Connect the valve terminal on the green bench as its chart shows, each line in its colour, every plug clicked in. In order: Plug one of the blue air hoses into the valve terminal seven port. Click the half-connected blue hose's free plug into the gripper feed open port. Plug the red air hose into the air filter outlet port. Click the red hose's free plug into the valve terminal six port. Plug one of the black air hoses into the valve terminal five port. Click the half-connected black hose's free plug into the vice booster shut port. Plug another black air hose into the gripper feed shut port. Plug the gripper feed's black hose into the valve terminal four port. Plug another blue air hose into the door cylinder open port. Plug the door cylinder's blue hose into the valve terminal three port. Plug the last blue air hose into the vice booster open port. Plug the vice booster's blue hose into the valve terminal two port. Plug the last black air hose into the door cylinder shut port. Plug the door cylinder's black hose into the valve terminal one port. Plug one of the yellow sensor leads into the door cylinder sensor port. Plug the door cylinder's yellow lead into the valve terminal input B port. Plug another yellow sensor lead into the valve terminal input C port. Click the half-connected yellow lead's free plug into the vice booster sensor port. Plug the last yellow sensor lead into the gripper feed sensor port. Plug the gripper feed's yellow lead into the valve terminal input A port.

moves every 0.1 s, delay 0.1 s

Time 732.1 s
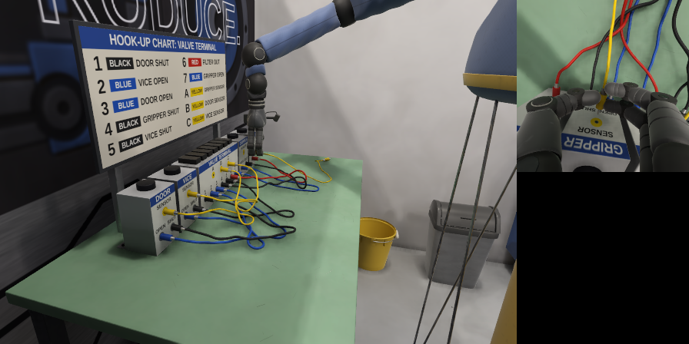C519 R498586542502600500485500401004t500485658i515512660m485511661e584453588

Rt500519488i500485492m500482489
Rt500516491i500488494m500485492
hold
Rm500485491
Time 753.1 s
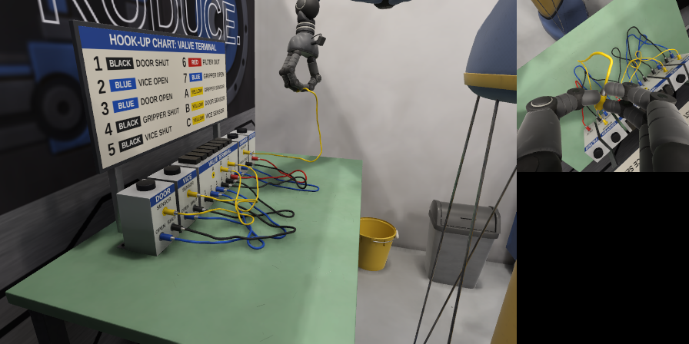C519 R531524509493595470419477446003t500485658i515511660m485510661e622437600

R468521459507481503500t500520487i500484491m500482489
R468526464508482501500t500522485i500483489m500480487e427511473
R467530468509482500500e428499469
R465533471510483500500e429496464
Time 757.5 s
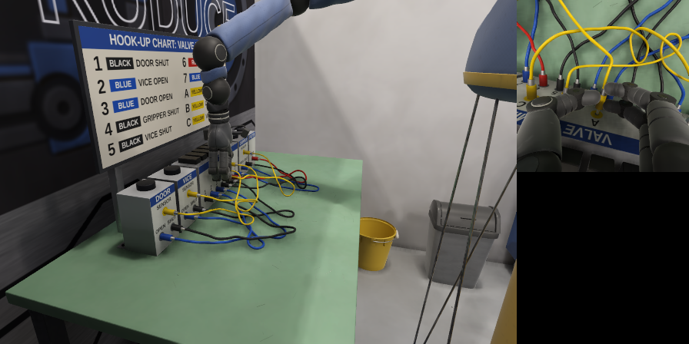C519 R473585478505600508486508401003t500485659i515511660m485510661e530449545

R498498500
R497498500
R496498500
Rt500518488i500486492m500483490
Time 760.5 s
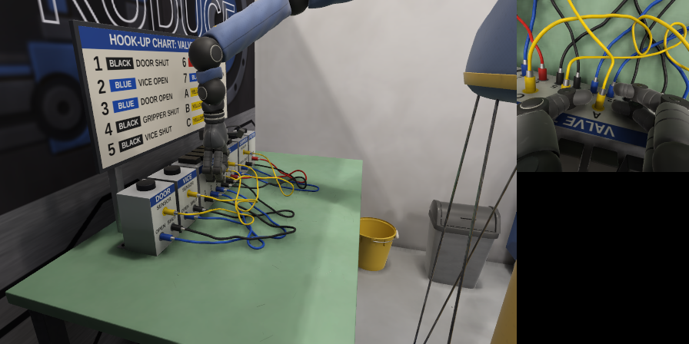C519 R469585479504600508485509401031t500472659i515525660m485525660e529448544

Rt500499499
Rt500500499
Rt500501499
hold
Rt500502500
R501492499
R502481497t500502501
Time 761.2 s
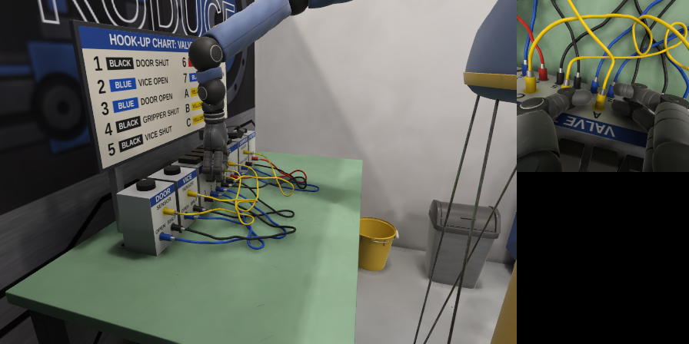C519 R469585480504600508485509401029t500473658i515524660m485525660e529448544

R511471498t500502501
R526465501499501500500e514483521
R542469511499502500500e526484534
R555478521499503500500e535490541
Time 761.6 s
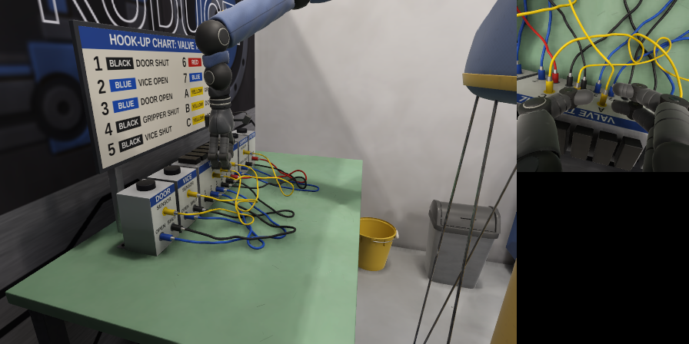C519 R476574480504600507485508402027t500475659i515524660m485525660e532443549

R562485529498503500500e544493547
R565489531498503500500
R564490530498504500500
R562487529498504500500
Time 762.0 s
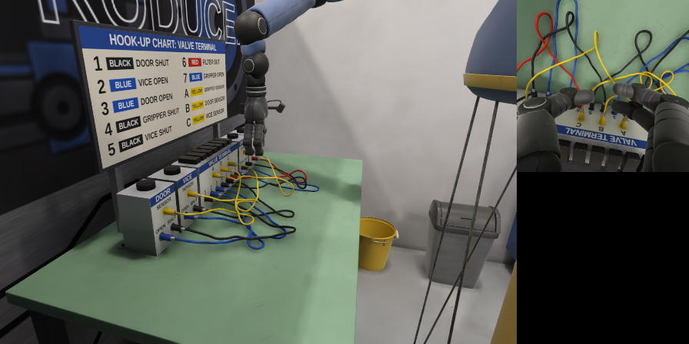C519 R502568492503600505480505402027t500475659i515524660m485525660e550439568

R563489530499504500500e560498542
R564489530499504500500e564496540
R563488529498504500500e570498537
R563488530498504500500e575501533
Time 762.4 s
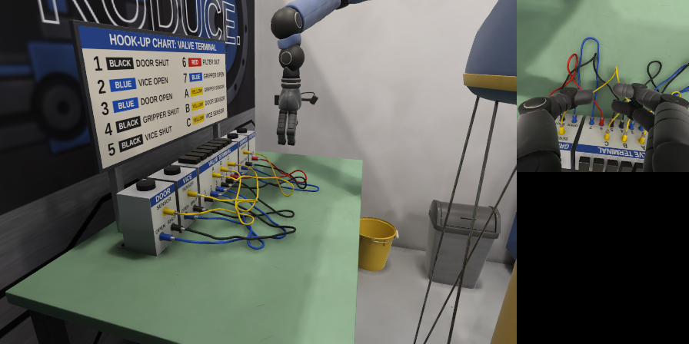C519 R528563504501600502474502403027t500475659i515524660m485525660e576438585

R560489529499503500500e576502529
R559490528499502500500e579502525
R553490525500502500500
R545491521
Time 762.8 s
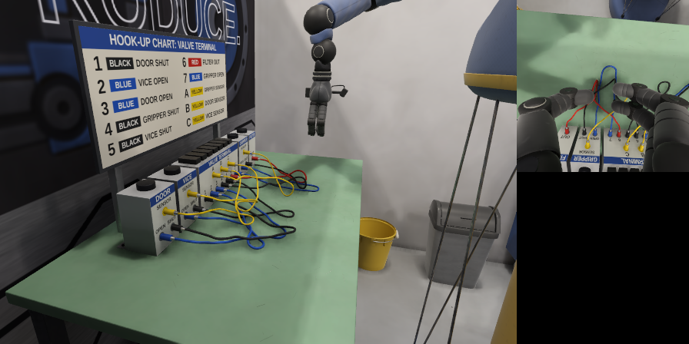C519 R550560515500600500471500404027t500475659i515524660m485525660e608438597

R535493515500501499500
R525495511
R516497507
hold
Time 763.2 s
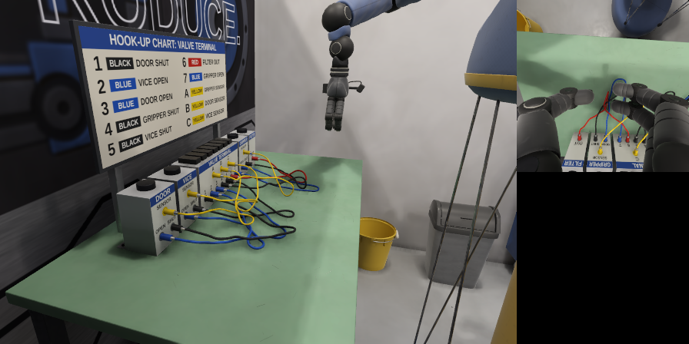C519 R566557523500600500469500405027t500475659i515524660m485525660e630439601

hold
hold
hold
R502498499
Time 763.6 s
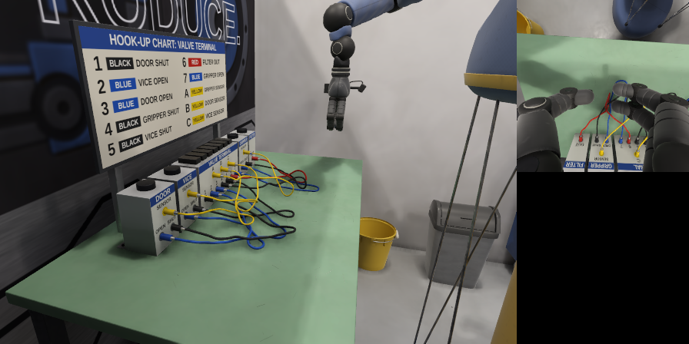C519 R567557523500600500469500405027t500475659i515524660m485525660e633439601

hold
hold
hold
hold
hold
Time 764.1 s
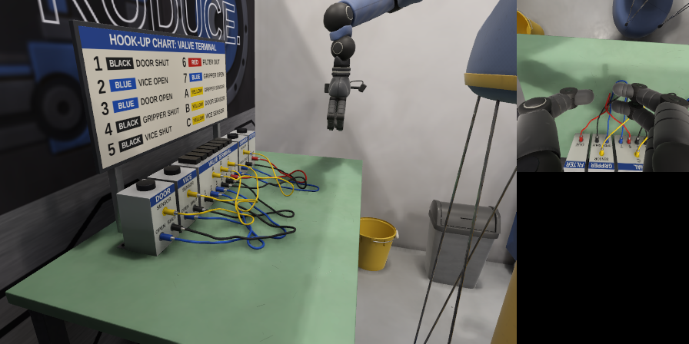C519 R567557524500600500469500405027t500475659i515524660m485525660e633439601

hold
hold
hold
hold
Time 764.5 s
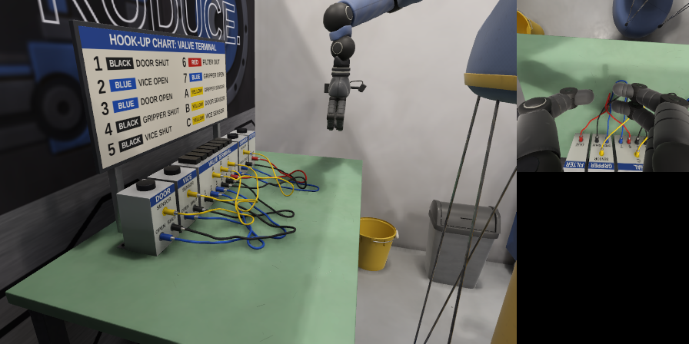C519 R567557524500600500469500405027t500475659i515524660m485525660e633439601

hold
hold
hold
hold
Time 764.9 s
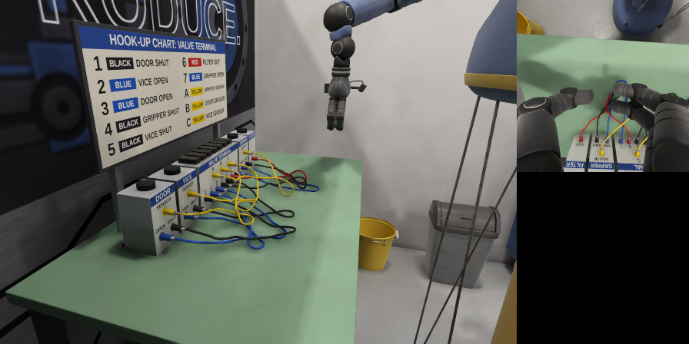C519 R567557524500600500469500405027t500475659i515524660m485525660e633439601

done
